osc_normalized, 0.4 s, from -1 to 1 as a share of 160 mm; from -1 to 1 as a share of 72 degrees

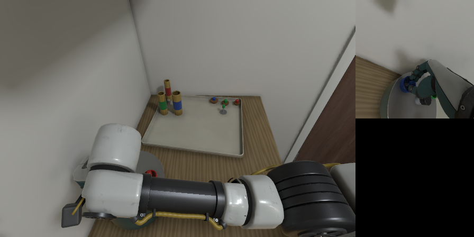R 734 -417 911, 0 -5 -100, 87 -50 2, 14, tips 15 31 125, 24 59 125, 7 61 126, -10 42 57, -22 41 52. Base. Camera 552 -167 1325, -8 -74 -67, -98 18 -9

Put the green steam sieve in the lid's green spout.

[-0.150, -0.116, 0.193, 0.000, 0.000, 0.000, 0.52, -0.001, 0.010, -0.001, -0.007, 0.009, -0.001, -0.001, -0.010, 0.003, 0.001, -0.006, 0.039, 0.005, -0.006, 0.031, 0.000, 0.000, 0.000]
